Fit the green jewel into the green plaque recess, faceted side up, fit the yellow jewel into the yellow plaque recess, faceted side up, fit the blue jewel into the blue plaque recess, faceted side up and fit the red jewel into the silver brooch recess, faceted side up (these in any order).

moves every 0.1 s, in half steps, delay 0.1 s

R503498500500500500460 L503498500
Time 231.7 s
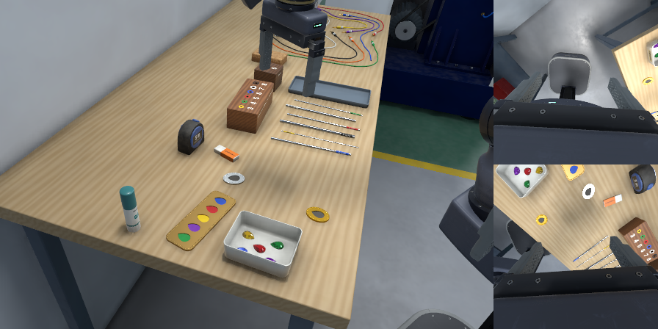C538 R520577410500600500440500580110e597502411 L570572299500600500440500580110e648505290

R502502496500502500460
R502510489500508500460
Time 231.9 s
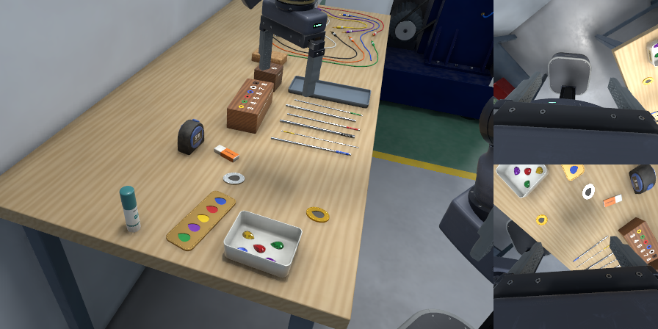C538 R520577410500600500441500581103e597502411 L570572299500600500440500580110e647505290

R497528468500520500460 L503500498
R493550444500534500460
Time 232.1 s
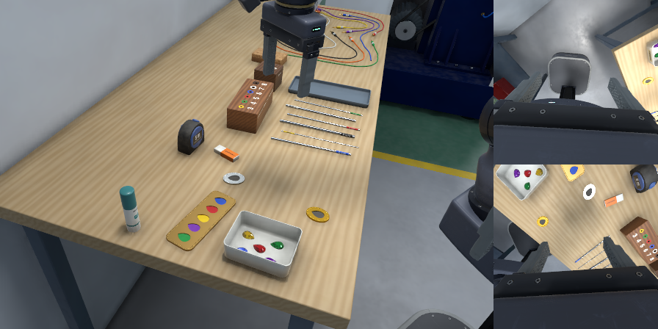C538 R519580407500600500446500584074e596503410 L570572299500600500440500580110e647505290

R489572422500546500460
R488582413501554502460
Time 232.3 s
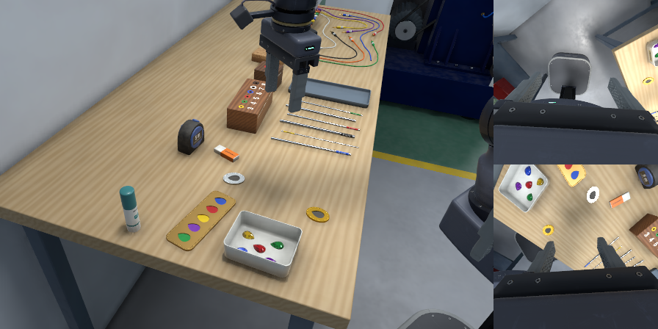C538 R518587399501600500461500592054e592504408 L570572299500600500440500580110e647505290

R487586409501558502469
R488586406498560501500
